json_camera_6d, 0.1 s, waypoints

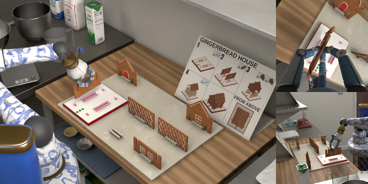R -224 -48 1945, 31 46 83, 72 45 -52, 3, tips 0 -12 147, 8 5 145, -5 5 146. Base. Camera 1256, -2 -80 -61
{"arm": {"position": [-0.224, -0.048, 1.945], "rotation": [0.618, -0.763, 0.189, 0.722, 0.455, -0.522], "gripper": 0.003, "thumb": [0.000, -0.012, 0.147], "index": [0.008, 0.005, 0.145], "middle": [-0.005, 0.005, 0.146]}, "base": [0.000, 0.000, 0.000]}

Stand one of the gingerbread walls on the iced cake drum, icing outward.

{"arm": {"position": [-0.226, -0.041, 1.955], "rotation": [0.621, -0.762, 0.184, 0.719, 0.460, -0.521], "gripper": 0.000, "thumb": [0.000, 0.001, 0.140], "index": [0.000, -0.002, 0.139], "middle": [0.003, -0.006, 0.139]}, "base": [0.000, 0.000, 0.000]}
